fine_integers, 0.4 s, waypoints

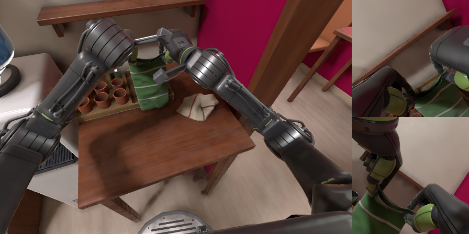R 579 -37 243, 64 25 -73, 69 22 69, 0, tips 15 40 123, 17 54 124, 7 45 63, -10 43 56, -22 42 51. L 562 54 240, 36 -4 -93, -93 -12 -36, 0, tips 13 -39 123, 17 -52 124, 7 -45 63, -10 -43 56, -22 -42 51. Base. Head -8 52. Camera 97 -11 535, 61 -9 -79, -14 -99 0
57932,-3717,24268,15121,21065,8674,0,1541,3977,12326,1701,5376,12429,656,4505,6309,-1016,4302,5597,-2180,4184,5085,56180,5414,23969,-21563,19256,-4463,0,1278,-3928,12318,1729,-5238,12432,656,-4498,6265,-963,-4275,5590,-2179,-4170,5097,0,0,0,-1403,9078

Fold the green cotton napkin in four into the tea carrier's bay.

60375,-3254,24240,14935,20866,8888,0,1643,5080,11926,1856,4342,12000,651,4420,6354,-1027,4307,5599,-2123,4137,5134,58662,5998,23876,-21378,19110,-4723,0,1623,-5052,11909,1868,-4217,12019,652,-4467,6320,-972,-4297,5575,-2119,-4090,5159,1,1,-1,-1416,9068
